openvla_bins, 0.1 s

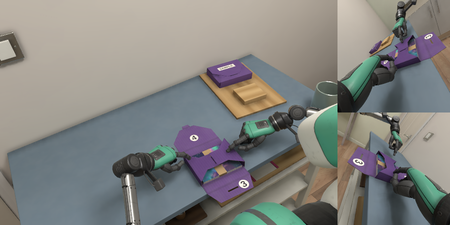R 268 135 1048, -31 74 59, -95 -18 -27, 0, tips 33 78 95, 29 110 121, 5 40 64, -10 38 58, -22 37 54. L 17 191 972, 28 57 77, -65 70 -29, 0, tips 33 -78 94, 29 -110 121, 5 -40 64, -10 -38 59, -22 -37 55. Base. Camera 822, -8 -75 -66

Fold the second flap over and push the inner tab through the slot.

130 125 125 129 129 127 0 128 128 128 128 128 128 128 128 128 128 128 128 128 128 128 124 129 130 127 127 129 0 128 128 128 128 128 128 128 128 128 128 128 128 128 128 128 128 128 128
